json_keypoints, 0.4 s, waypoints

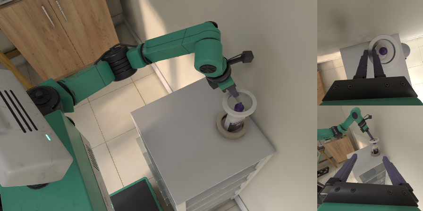R 385 -300 283, 43 86 -27, 83 -49 -25, 80. L 593 69 178, 43 -7 -90, -17 -99 0, 13. Camera 250 -253 879, 14 48 -87, 89 -44 -10
{"right": {"points": [333.0, -403.0, 316.0, 342.8, -275.0, 295.7, 426.2, -324.4, 271.1]}, "left": {"points": [541.6, 77.1, 285.9, 590.3, 52.1, 177.8, 595.9, 85.1, 177.9]}}

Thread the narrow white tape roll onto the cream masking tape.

{"right": {"points": [333.0, -402.7, 316.1, 342.9, -274.7, 295.7, 426.3, -324.2, 271.1]}, "left": {"points": [542.1, 79.1, 219.2, 591.8, 59.5, 111.2, 595.4, 79.2, 111.2]}}
